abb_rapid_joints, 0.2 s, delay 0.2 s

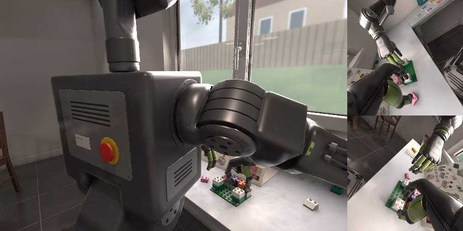R joints 41 59 -59 119 76 -56 -21, 375 -156 833, 0 -1 -100, 32 95 -1, 42, tips 14 19 124, 24 76 125, 6 75 125, -10 40 59, -21 39 54. L joints 74 31 -90 102 94 -52 -33, 399 -4 859, 0 0 -100, 11 99 0, 41, tips 14 -19 124, 24 -75 126, 7 -74 125, -10 -40 66, -21 -39 59. Torso joints 406. Base. Camera -236 -300 1234, 80 56 -22, 56 -82 -3
T_ROB_R: MoveAbsJ [41.5,59.0,-59.2,119.3,76.3,-55.6,-21.4], vmax, fine, tool0;
T_ROB_R: g_MoveTo 41.8;
T_ROB_R: Set_thumb [14.5,18.6,124.2];
T_ROB_R: Set_index [23.5,75.6,125.1];
T_ROB_R: Set_middle [6.4,75.2,124.8];
T_ROB_R: Set_ring [-9.9,40.4,59.2];
T_ROB_R: Set_little [-21.4,39.1,53.5];
T_ROB_L: MoveAbsJ [74.0,31.4,-89.8,101.7,94.0,-52.1,-33.1], vmax, fine, tool0;
T_ROB_L: g_MoveTo 40.6;
T_ROB_L: Set_thumb [14.5,-18.8,124.0];
T_ROB_L: Set_index [24.0,-74.6,125.7];
T_ROB_L: Set_middle [6.5,-74.3,125.5];
T_ROB_L: Set_ring [-9.8,-40.2,66.1];
T_ROB_L: Set_little [-21.4,-39.0,59.4];
Set_torso [405.7];
Set_base [0.0,0.0,0.0];

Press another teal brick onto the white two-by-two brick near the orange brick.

T_ROB_R: MoveAbsJ [44.0,59.5,-57.6,121.1,78.5,-58.5,-19.8], vmax, fine, tool0;
T_ROB_R: g_MoveTo 41.0;
T_ROB_R: Set_thumb [14.7,18.0,124.3];
T_ROB_R: Set_index [23.5,74.8,125.1];
T_ROB_R: Set_middle [6.4,74.2,124.8];
T_ROB_R: Set_ring [-9.9,41.4,64.2];
T_ROB_R: Set_little [-21.4,40.3,58.0];
T_ROB_L: g_MoveTo 40.4;
T_ROB_L: Set_thumb [14.5,-18.3,124.1];
T_ROB_L: Set_index [24.0,-74.5,125.7];
T_ROB_L: Set_middle [6.6,-74.2,125.5];
T_ROB_L: Set_ring [-9.8,-40.3,66.0];
T_ROB_L: Set_little [-21.4,-39.1,59.3];
Set_base [0.1,0.0,0.0];
